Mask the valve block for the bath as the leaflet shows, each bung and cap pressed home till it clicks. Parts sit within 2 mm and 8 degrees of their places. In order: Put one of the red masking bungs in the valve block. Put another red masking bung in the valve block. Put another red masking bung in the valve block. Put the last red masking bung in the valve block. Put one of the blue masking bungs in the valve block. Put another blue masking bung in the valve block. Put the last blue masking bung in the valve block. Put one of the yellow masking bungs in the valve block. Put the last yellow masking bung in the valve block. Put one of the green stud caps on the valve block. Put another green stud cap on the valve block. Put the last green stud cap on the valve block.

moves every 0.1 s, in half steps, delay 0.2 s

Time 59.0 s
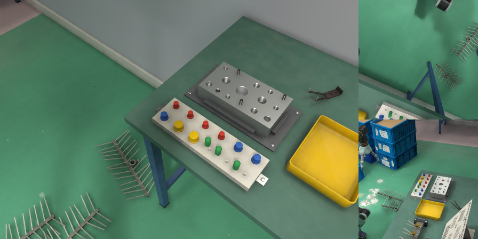C555 R482578242500600500425500566142t500418647i571541647m429541647e432504171

hold
B503501500
B510504500
B521508500
B531511500
B540515500
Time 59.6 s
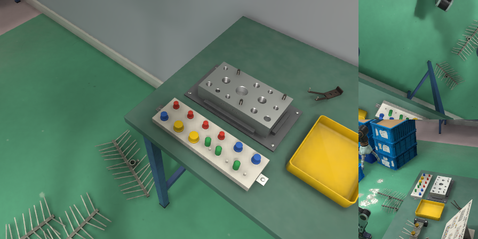C555 R483578244501600500425500566142t500418647i571541647m429541647e433504173

B548518500
B554520500
B558521500
B561522500
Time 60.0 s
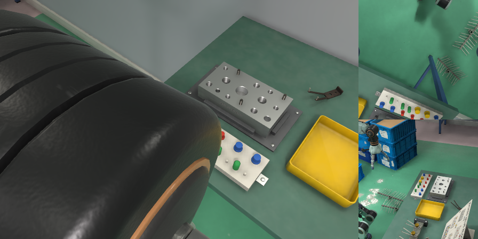C555 R490578263501600500425500566142t500418647i571541647m429541647e439504190

B562523500
B560522500
B558521500
B554520500
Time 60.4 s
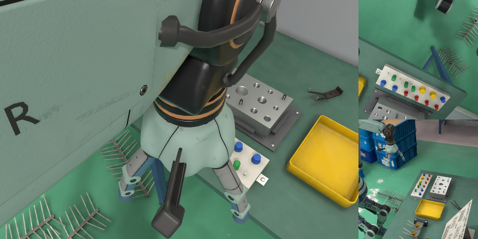C555 R500578290500600500425500566142t500418647i571541647m429541647e449504216

B548518500
B541515500
B532512500
B523508500
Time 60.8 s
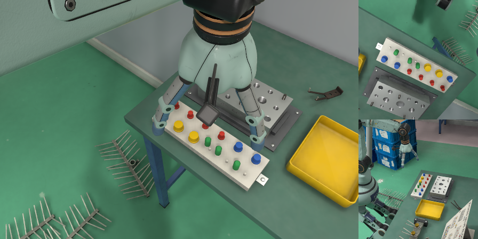C555 R509578313500600500425501566142t500418647i571541647m429541647e458504240

B512505500
hold
hold
hold
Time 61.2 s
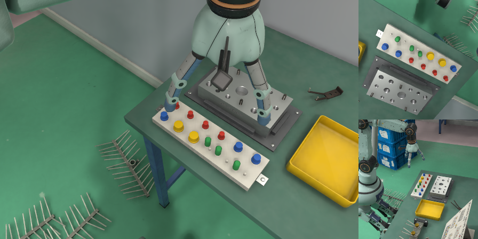C555 R512578321500600500425501566142t500418647i571541647m429541647e462504251

hold
hold
hold
hold
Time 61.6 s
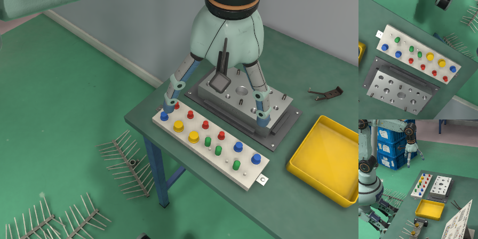C555 R512578321500600500425500566142t500418647i571541647m429541647e462504250

R494498512t500511500i491495500m509495500
R488496527t500512500i490494500m510494500
R481500542501502502500t500511500i491495500m509495500
R477508553501506502500t500507499i491495499m509495499
R472516562500508500500t500506500i491495500m509495500
